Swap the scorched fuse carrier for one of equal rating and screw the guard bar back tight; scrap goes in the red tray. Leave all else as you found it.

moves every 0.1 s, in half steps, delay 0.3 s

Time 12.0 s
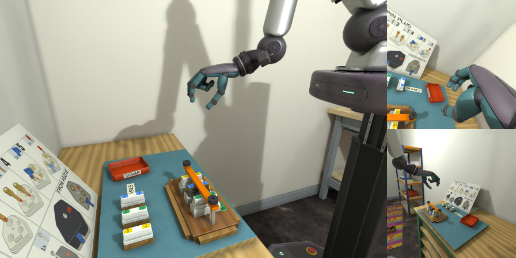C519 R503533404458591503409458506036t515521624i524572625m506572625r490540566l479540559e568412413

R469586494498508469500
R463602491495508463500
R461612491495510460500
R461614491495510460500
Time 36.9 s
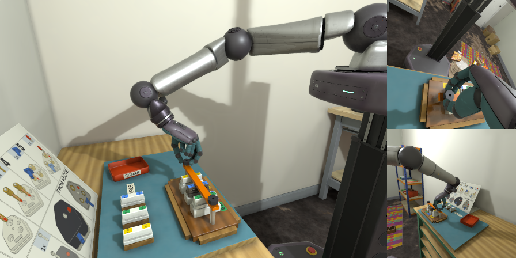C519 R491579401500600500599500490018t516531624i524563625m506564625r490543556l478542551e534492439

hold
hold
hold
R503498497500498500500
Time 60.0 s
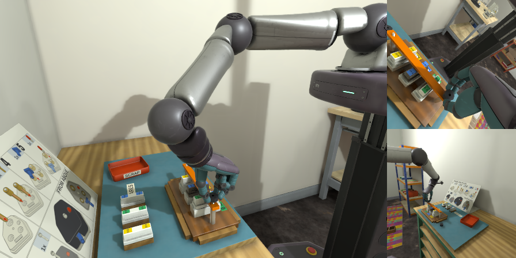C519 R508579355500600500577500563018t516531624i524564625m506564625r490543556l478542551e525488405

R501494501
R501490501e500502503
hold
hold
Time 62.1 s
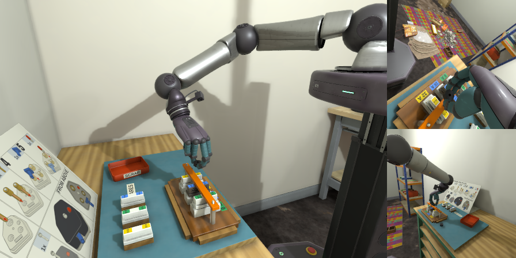C519 R499574393500600500550500414018t515531624i524564625m506563625r490543556l478542551e551486463

R478526606499630501500
R480540597499628501500
R483556592499628501500
R483570589500626500500
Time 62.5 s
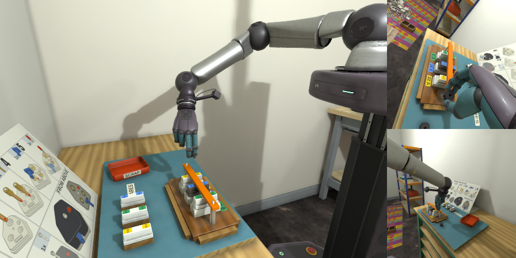C519 R495575409501600501491501400018t514531624i523564625m506564625r490543556l478542551e563483473

R483582586501624501500
R485580573501622501500
R489570558503616503500t502511497
R491552539504590504500
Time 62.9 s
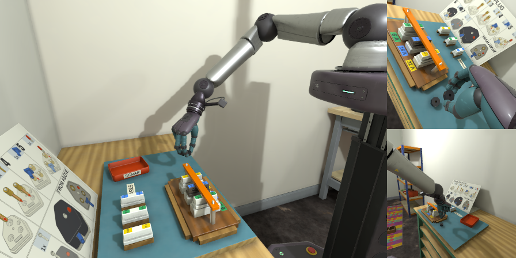C519 R492585426502600499424501435018t514531624i523564625m506564625r490543556l478542551e567472474

R495538524506560503500
R498524513
hold
hold
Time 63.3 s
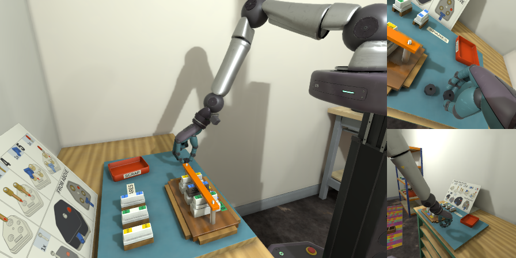C519 R490595433501600498401501483018t514531624i523564625m506563625r490543556l478542551e552465460

hold
hold
hold
hold
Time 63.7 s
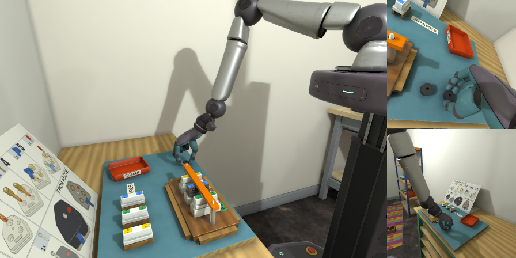C519 R490598435500600499400500497018t514531624i523564625m506563625r490543556l478542551e546465454

R500498497
R501498496
hold
hold
R501498499
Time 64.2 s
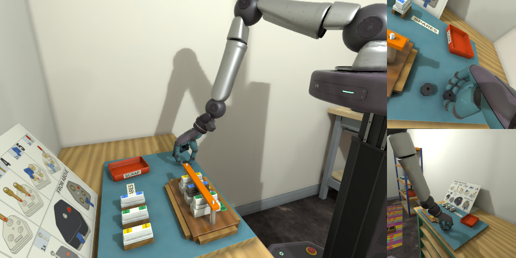C519 R490598435500600500400500496018t514531624i523564625m506563625r490543556l478542551e546465453

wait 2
R500498500t501505499i500497499m500497499
R499498499t500499500i500499500m500499500
Rt500498500i500502500m500502500
R500496497t500500499i500501500m500501500
R501478499t500499500i500503500m500503500
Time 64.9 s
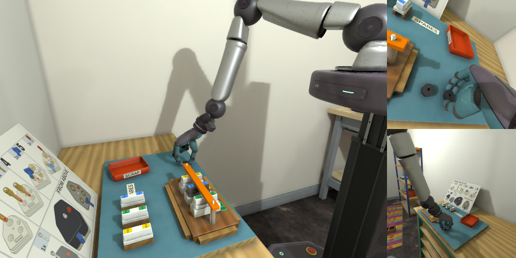C519 R490598435500600500400500496018t514531624i524564625m506563625r490543556l478542551e546465453

R503454494500498500500t500498500m500503500
R504418487500494500500i499503500
R509392475500490500500t500498500i500501500m500502500r500499502l500499502
R512386449500486500500r500499504l500499503
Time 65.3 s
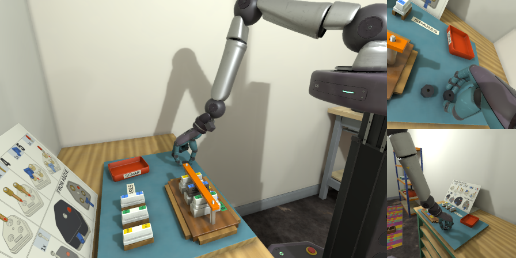C519 R489598435500600500400500496022t514529624i524566625m506565625r490543556l478542551e546464453

R519398420500482500500t501498500l501498506
R524430387500480500500r500499507l500499504
R530460367500482500500i500501500r500499505l500500503
R531482355500482500500r500499505l500500502
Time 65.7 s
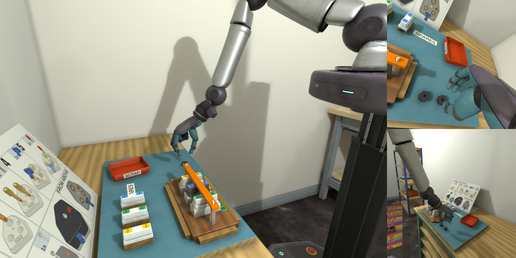C519 R490584432500600500400500492027t514526624i524568625m506568625r490542558l478541552e550451450

R533494353500482500500r500500502
R531496352500482500500
R534500352500482500500r500500501l501500501e463494399
R533500350500484500500
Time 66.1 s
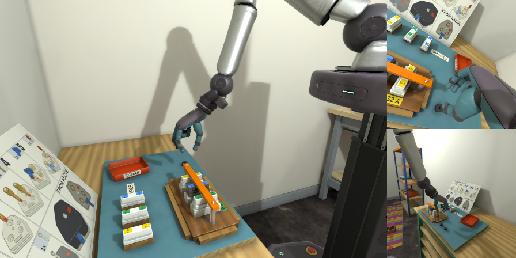C519 R494575413500600500402500482029t515525624i524569625m506568625r490541564l478540557e548441438

R533506356500484500500
R527520379500484500500l500499501
R522536408499486499500
R515546444499490499500
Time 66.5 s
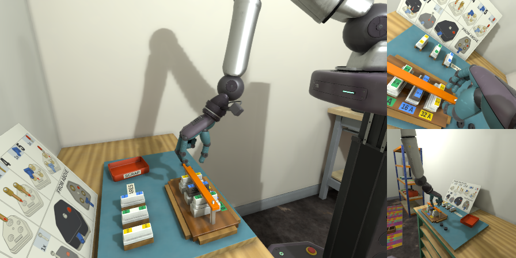C519 R499575390500600500404500473029t515525624i524569625m506568625r490540566l479540558e542440422

R507544473
R504530490
hold
hold
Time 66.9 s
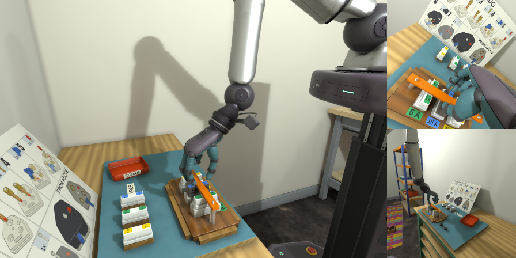C519 R502580372501600500406501465029t515525624i524569625m506568625r490540566l478539559e536445409

R501500501t500504500i500495500m500494500
Rt500510500i500489500m500489500
Rm500493500
Rt500505501i500495500m500495500
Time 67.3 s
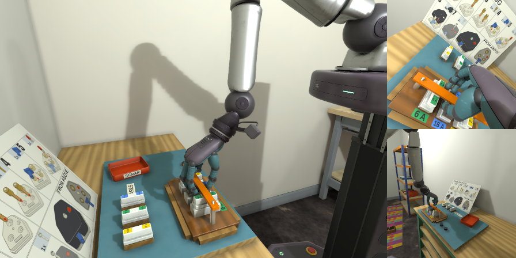C519 R503583372501600500406501465029t515525624i524569625m506568625r490540566l478539559e535447409

Rt500503499m500497499
Rt501514495i498494497m500492496r500500497l501501498
Rt503524490i498489495m499488494
Rt503527489i498487495m499487493r500500497l501501497
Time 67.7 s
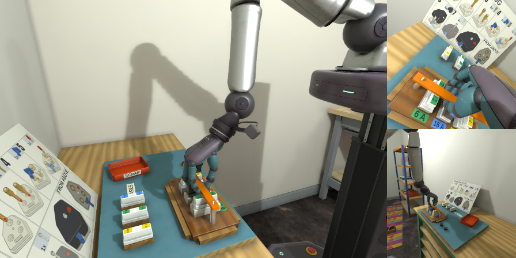C519 R502583372501600500406500465016t515530625i524561626m506561626r490540566l478539559e535447409

R501498501501500501500i498486496m499486494r500500497
R501492501503500503500r500500497l500500498
R503486500506500503500i497486495r500500497l500500498
R501476499r500500497l500500498
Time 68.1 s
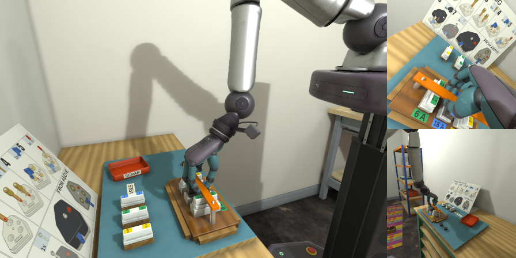C519 R503583372501600500406501465013t515532624i524560625m506560625r490540564l479540557e535447409

R501468499
R503464500r500501497l500501498
R501464501
R501474501
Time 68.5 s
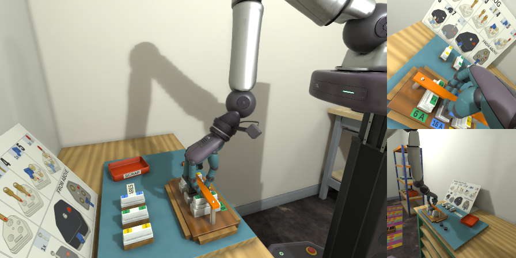C519 R502581372499600502406500465013t515532624i524560625m507560625r490540560l479540554e536444406

Ri498487495r499501498l500501498
hold
hold
hold
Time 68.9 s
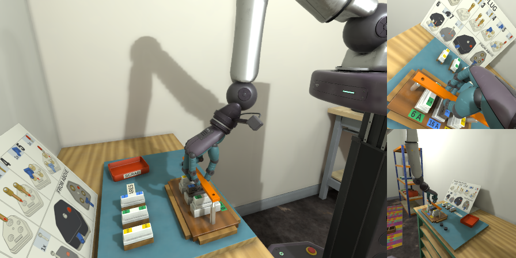C519 R502576372499600502406500465013t515532624i524560625m507560625r490541557l478541552e538440406

hold
hold
R501498504
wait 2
R503498503
hold
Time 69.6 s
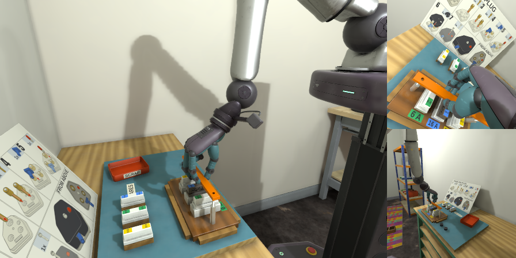C519 R502576372499600502406500465013t515532624i524560625m507560625r490542556l478542551e538440406

hold
R491498523
R478498544497500500500
R458496577496500499500
R445496604493500499500
R435496622493500499500
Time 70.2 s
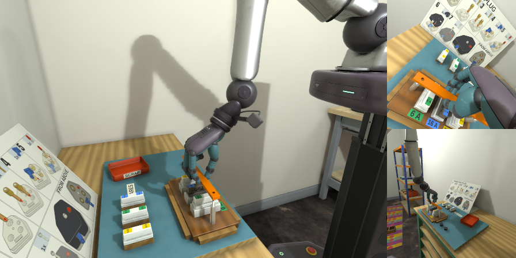C519 R502576372499600502406500465013t515532624i524560625m507560625r490542556l478542551e539440407

R432496631493500499500
R431494632493500499500
R431496632492500497500
R433504626
